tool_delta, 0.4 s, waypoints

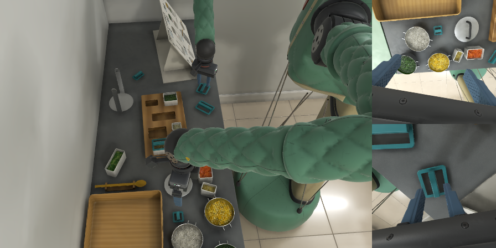R 78 1166 1101, 0 100 0, -92 0 40, 34. L -13 890 434, 0 100 0, 24 0 97, 110. Base. Camera 2017, 0 81 59, 100 1 0

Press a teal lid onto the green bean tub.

R500500520500500500500 L500501499 B500501500
